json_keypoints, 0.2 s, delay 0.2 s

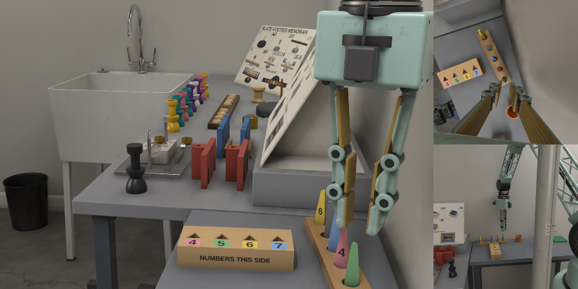R 764 238 125, 0 0 -100, 91 -42 0, 26. Camera 664 -353 375, -13 95 -28, 99 14 1
{"arm": {"points": [763.9, 238.0, 244.9, 743.3, 247.3, 124.9, 784.7, 228.3, 124.9]}}

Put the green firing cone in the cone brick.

{"arm": {"points": [763.7, 240.4, 200.5, 743.0, 249.6, 80.5, 784.6, 230.9, 80.5]}}
